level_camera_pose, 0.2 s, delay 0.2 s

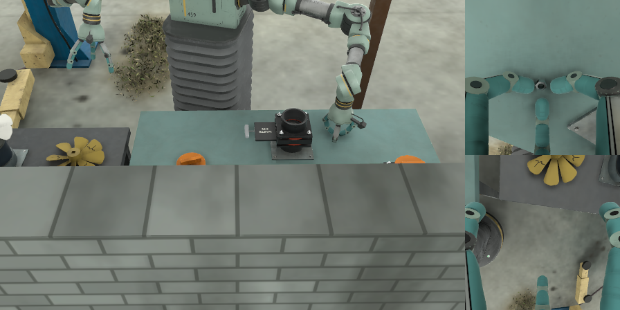R -522 906 1316, -17 94 -29, -93 -7 35, 142, tips 0 -82 147, 71 41 147, -71 41 147. L 376 1107 1137, 0 100 0, -31 0 -95, 23, tips 0 19 132, 17 -10 133, -16 -10 133. Base. Camera 1979, 0 73 69, 100 1 0
R370727579483594471407493535142t500500500i500500500m500500500 L594777534500600500469500405023t500500500i500500500m500500500 B500500500

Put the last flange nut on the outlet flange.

L594780534500600500465500406023i499500499m500499500
